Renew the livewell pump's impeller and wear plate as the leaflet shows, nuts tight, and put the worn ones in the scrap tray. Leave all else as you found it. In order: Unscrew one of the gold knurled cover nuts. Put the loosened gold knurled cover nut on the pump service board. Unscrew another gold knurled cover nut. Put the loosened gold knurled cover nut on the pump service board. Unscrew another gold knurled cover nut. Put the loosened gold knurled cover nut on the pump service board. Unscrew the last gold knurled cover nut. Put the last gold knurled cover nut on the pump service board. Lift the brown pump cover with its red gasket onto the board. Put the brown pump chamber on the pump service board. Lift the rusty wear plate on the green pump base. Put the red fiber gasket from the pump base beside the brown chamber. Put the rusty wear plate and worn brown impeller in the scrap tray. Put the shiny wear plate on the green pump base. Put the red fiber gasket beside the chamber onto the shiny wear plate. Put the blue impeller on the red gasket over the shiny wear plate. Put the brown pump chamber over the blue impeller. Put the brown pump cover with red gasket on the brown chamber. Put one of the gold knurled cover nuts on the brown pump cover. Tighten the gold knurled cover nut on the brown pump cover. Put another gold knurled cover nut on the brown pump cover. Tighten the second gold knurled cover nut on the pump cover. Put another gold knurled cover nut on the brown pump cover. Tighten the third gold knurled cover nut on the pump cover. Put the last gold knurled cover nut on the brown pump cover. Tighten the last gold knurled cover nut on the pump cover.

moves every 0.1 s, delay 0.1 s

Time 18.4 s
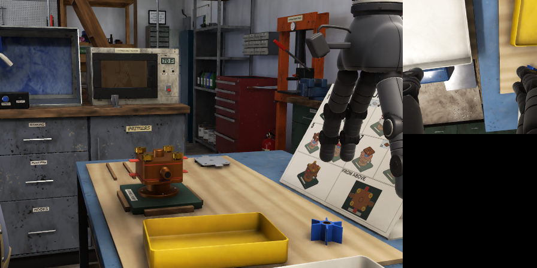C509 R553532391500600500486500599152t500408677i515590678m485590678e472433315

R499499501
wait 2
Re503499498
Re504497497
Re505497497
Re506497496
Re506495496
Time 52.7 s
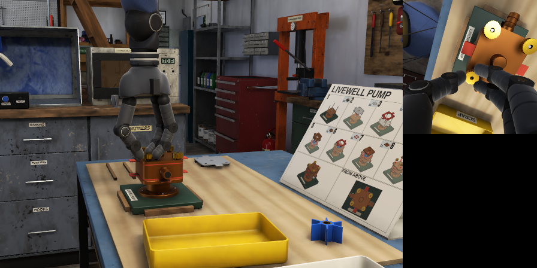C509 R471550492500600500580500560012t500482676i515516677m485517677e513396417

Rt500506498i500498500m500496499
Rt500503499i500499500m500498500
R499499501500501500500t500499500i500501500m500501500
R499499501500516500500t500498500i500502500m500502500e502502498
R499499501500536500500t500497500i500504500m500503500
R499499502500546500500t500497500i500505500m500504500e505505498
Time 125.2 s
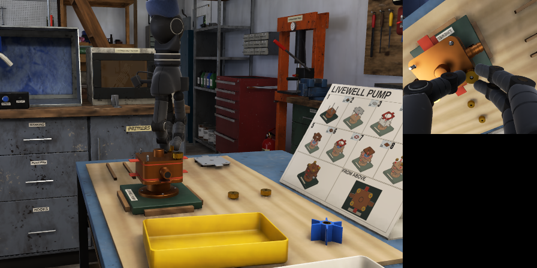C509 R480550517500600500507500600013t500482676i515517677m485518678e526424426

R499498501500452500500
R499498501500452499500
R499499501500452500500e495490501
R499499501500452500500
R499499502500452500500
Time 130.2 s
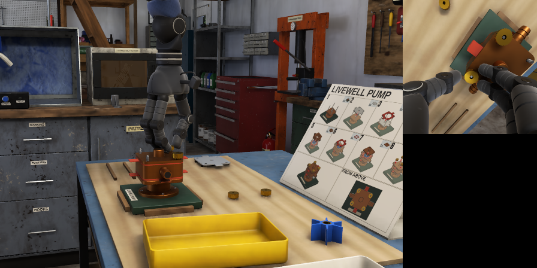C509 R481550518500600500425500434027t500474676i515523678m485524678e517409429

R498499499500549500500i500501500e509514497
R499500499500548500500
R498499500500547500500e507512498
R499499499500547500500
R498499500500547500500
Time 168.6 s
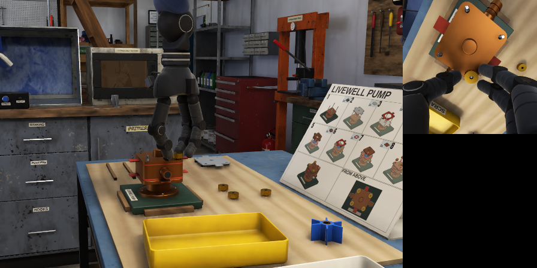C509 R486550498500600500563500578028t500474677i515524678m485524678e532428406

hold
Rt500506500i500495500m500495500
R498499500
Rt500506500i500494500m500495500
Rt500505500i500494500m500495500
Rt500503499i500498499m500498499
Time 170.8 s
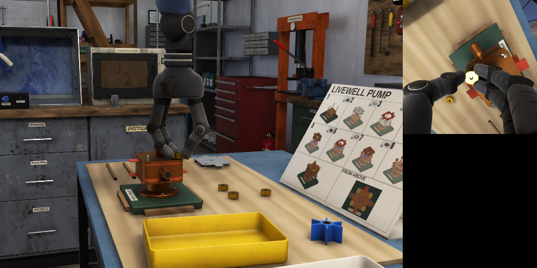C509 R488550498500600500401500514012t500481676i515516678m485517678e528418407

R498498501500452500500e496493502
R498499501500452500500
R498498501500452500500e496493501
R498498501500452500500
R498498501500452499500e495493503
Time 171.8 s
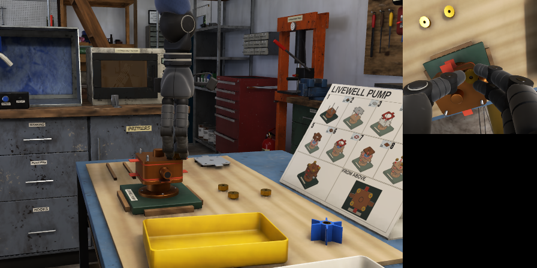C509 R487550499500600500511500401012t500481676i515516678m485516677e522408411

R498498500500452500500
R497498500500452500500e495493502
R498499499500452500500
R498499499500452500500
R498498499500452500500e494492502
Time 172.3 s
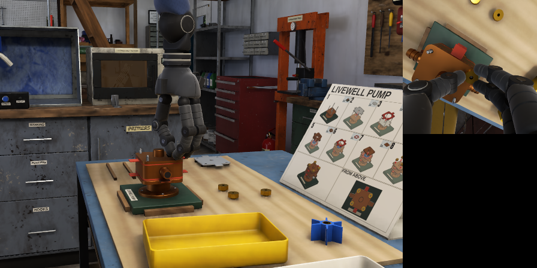C509 R487550498500600500585501447012t500481676i515516678m485517677e519404412

R498498499500452499500
R498498500500452499500
R498499499499452500500e494493503
R499499499499453500500
R499498500500469500500
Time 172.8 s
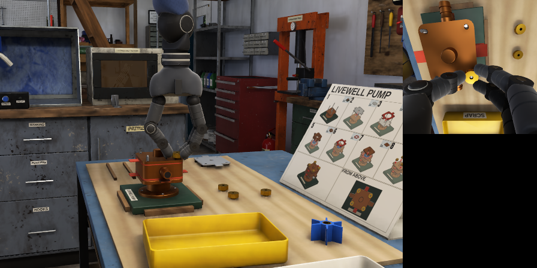C509 R486550498500600500594500534012t500482676i515516678m485517677e515399414

R499498500500488500500
hold
R499499500500500500500
hold
Rt500507498i500497499m500497499
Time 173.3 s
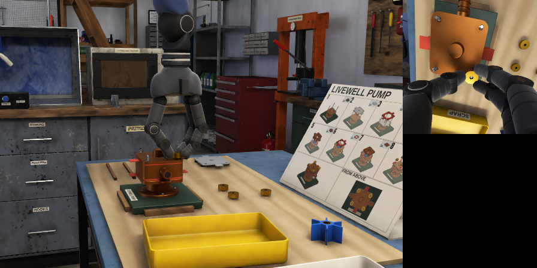C509 R486550498500600500590500544012t500482676i515516678m485517677e515399413

Rt500503499i500499499m500499499
R498499501500501500500t500499500i500501500m500501500
R499499501500516500500t500498500i500502500m500502500e502502500
R499499501500535500500t500497500i500503500m500503500
R498499501500545500500t500496500i500504500m500504500
R499499501500547500500t500495500i500506500m500504500e507510497
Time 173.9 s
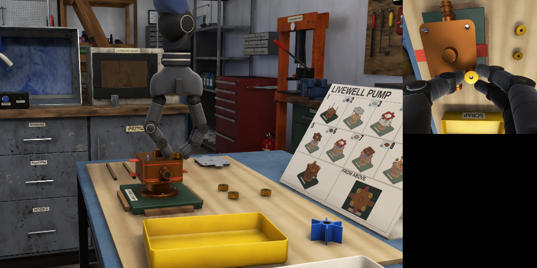C509 R486550498500600500600500502019t500478676i515519678m485520677e517401413

R499498502500548500500m500504500
R499499501500548500500
R499499501500547500500e507511497
R499499501500547499500
R499499501500548499500
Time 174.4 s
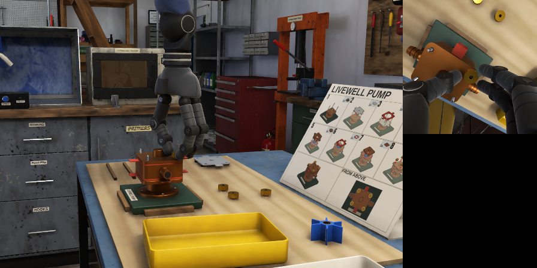C509 R487550498500600500564500423027t500474676i515524678m485524678e520405412

R499499501500548500500e506510496
R500499500500547500500
R500499500500547500500
R500499500500547500500e506510496
R500499500500547500500
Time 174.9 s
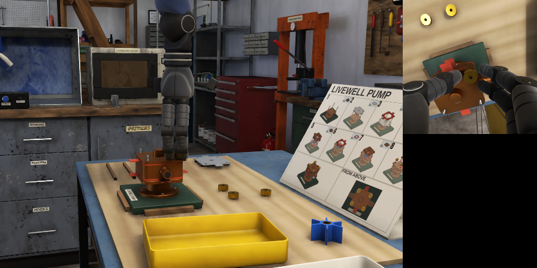C509 R487550498500600500479500402027t500474676i515524678m485524678e523410409

R499499500500547500500e506509497
R499499500500548500500
R499498500500547499500
R498499499500547500500e505510496
R498499499500547500500
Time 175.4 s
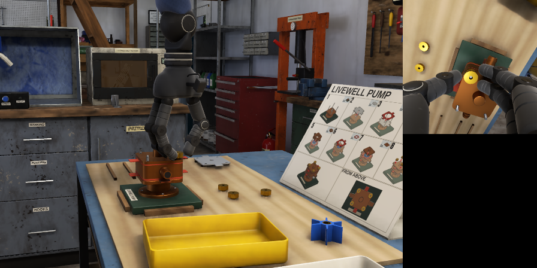C509 R487550498500600500410500456027t500474676i515524678m485524678e526415408

R498499500500547500500e504509498
R498499500500548500500
R499499500500548500500e505509497
R498499500500547500500m500501501
R498499500500547500500e504509498
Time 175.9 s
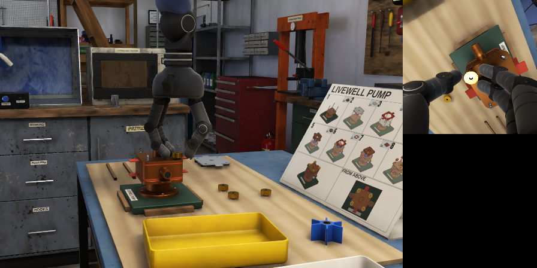C509 R487550498500600500410500543027t500474676i515524678m485524678e528419407

R498500499500548500500
R498499500500548500500e504510497
R497499500500547500500
R497499501500547500500e504508499
R498499501500547500500
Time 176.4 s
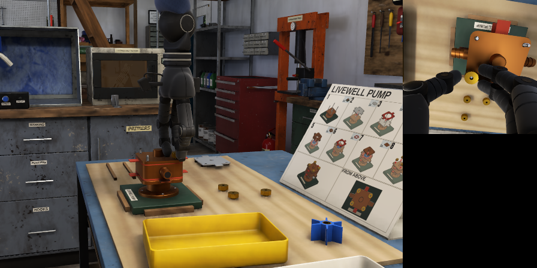C509 R487550497500600500478500598027t500474676i515524678m485525678e530423406

R498499501500547500500e504508498
R498500500500547500500
R498499501500547500500
R498499501500535500500e502506498
R498498501500516500500
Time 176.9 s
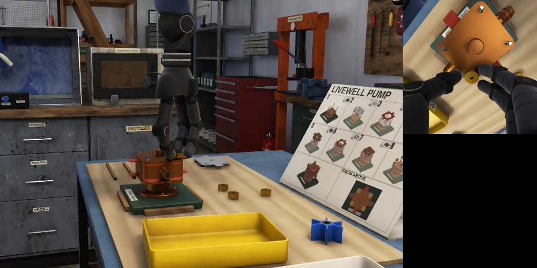C509 R487550498500600500557500582027t500474676i515524678m485525678e532427406

hold
hold
Rt500501500m500499500
Rt500505500i500496500m500495500
Rm500495500
Rt500505500i500496500m500495500
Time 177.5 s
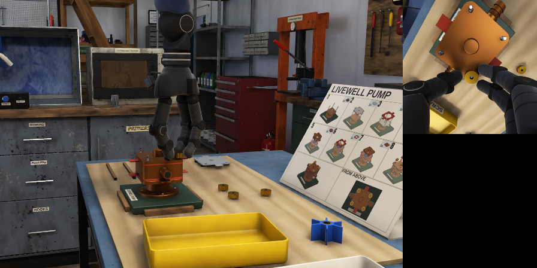C509 R486550498500600500559500581021t500478676i515521678m485521678e532427406

Rt500505500i500496500m500495500
Ri500496500m500495500
Rt500499500i500496500
Rt500502499i500500499m500498499
R499500500500497500500t500506498i500499499m500496498
R499500500500480500500t500508497i500498499m500495498
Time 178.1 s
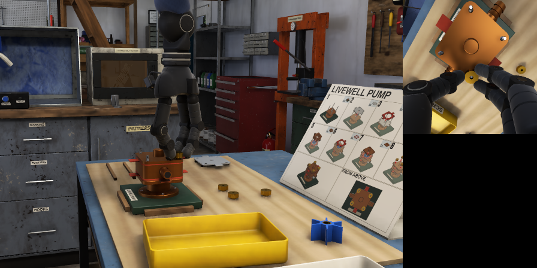C509 R486550498500600500559500581015t500480677i515517677m485518679e532427406

R499499500500462500500i500497499
R499498500500454499500t500507497i500496499m500494498e497492500
R499498500500452499500
R499499501500452500500e497494500
R499499501499452500500
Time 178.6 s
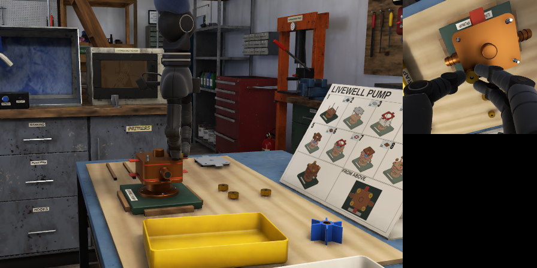C509 R487550497500600500488500599012t500482676i515516677m485517678e530423406

R499498501500452500500
R499498501500452500500e497493499
R499499501500452500500
R498499501500452500500
R499498501500453500500e497495500
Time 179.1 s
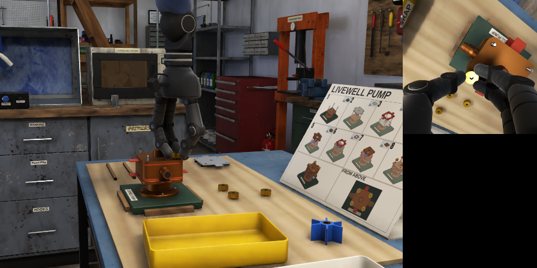C509 R487550498500600500414500551012t500481676i515516677m485516678e529420406

R499499501499453499500
R498499501500452499500e496492502
R498498501500452500500
R498498501500452500500e496493501
R498499501500452500500
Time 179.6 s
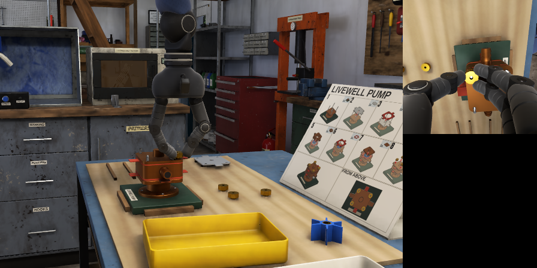C509 R488550498500600500407500464012t500482676i515516677m485516678e526415408

R497499501500452500500
R498499500499452500500e496493503
R498499500499453500500
R497498501500453500500e495492502
R498498500500452500500
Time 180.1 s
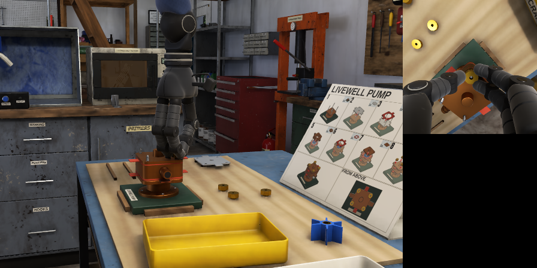C509 R487550499500600500471500404012t500482676i515516677m485516678e523410410

R498499500500452500500e496493501
R497499500500452500500
R497498500500453500500e495492501
R498499499500452500500
R498499499500452500500
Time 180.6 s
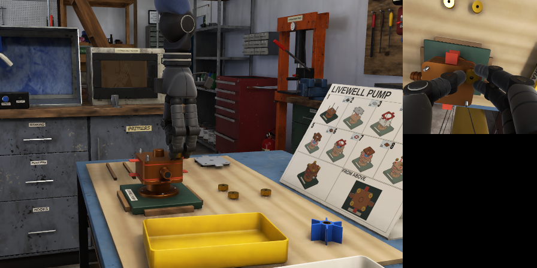C509 R487550499500600500557500418012t500482676i515516677m485516678e520405412

R498498499500452500500e495492502
R498499499500452500500
R498499499500452500500
R499499499500453500500e494492502
R499499499500452500500
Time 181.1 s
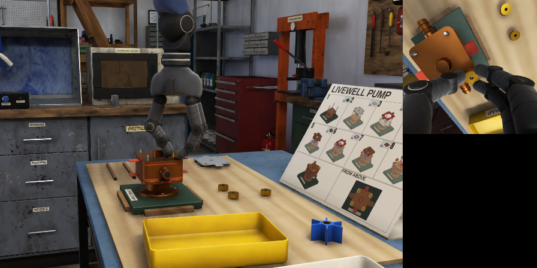C509 R486550498499600500600501495012t500482676i515516677m485516678e517400413

R499498500500454499500
R499499500500468500500
R499499500500488500500
Rt500506498i500499500m500496499
Rm500497499
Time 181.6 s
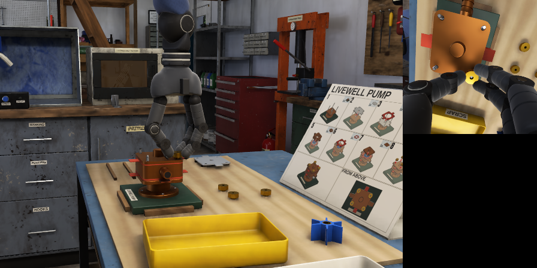C509 R486550498500600500588500548012t500482676i515516677m485516678e515398413

Rt500505499
Rt500502500i500499500m500498500
R499499501500501500500t500499500i500500499m500501500
R499499501500516500500t500498500i500502500m500502500e501503500
R499499501500535500500t500497500i500504500m500503500
R499499501500545500500t500496499i500505500m500504499
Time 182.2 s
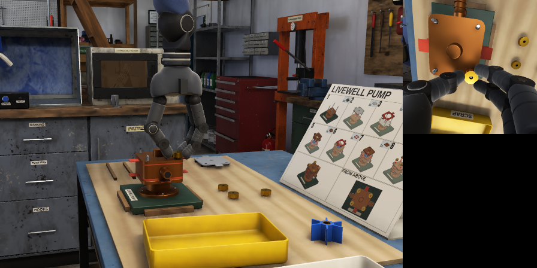C509 R486550498500600500597500524017t500479677i515518677m485519678e516399413

R499499501500548500500t500495499i500506500m500506499e508511497
R498499502500548500500t500496500i500504501m500505500
R498499501500548500500t500498501i500503501e506510498
R499499501500548500500
R499499501500548500500
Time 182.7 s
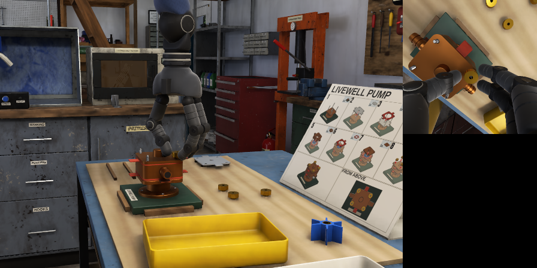C509 R486550498499600500578501438027t500474677i515524678m485524678e519404411

R500499501500547499500e507510497
R500499501500547499500
R499499501500548500500e506509497
R499499500500548500500
R500499500500548500500
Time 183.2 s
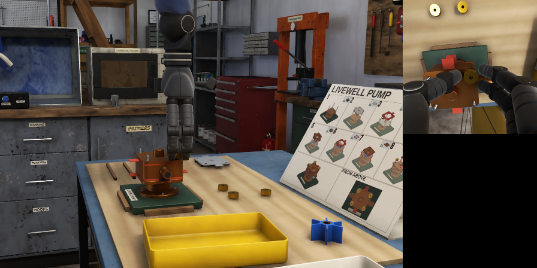C509 R487550498500600500499500400027t500474677i515524678m485524678e523409410

R500499500500547500500e506510496
R499499500500548500500
R499499500500548500500e505509497
R499499499500548500500
R499499500500547500500
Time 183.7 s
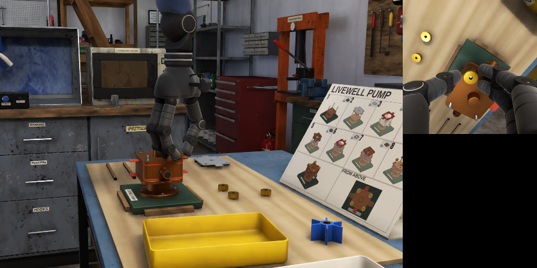C509 R487550498500600500421500439027t500474677i515524678m485524678e525414408

R499499499500547500500e504510498
R499499499500548500500
R498499500500548500500
R498499500499548500500e504508500
R498499500500548500500
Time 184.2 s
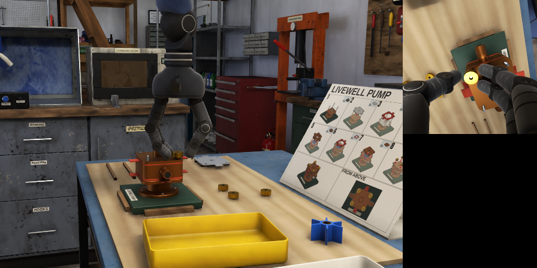C509 R488550498500600500403500525027t500474677i515524678m485524678e528419407

R497499500500548500500
R498499499500548500500e504509497
R498499500500548500500
R497499501500547500500e503507499
R497500500500547500500
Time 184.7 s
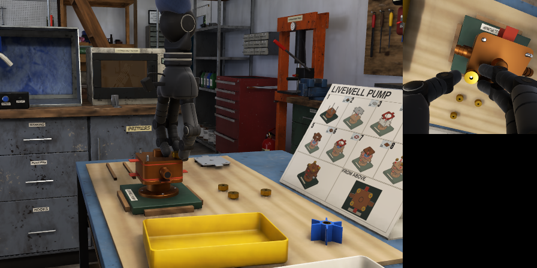C509 R487550497499600500460500592027t500474677i515523678m485524678e530423406

R498499500500548500500
R498499501500548500500e504509498
R498499501500548500500
R498499501500548500500e503508499
R498499501500535500500
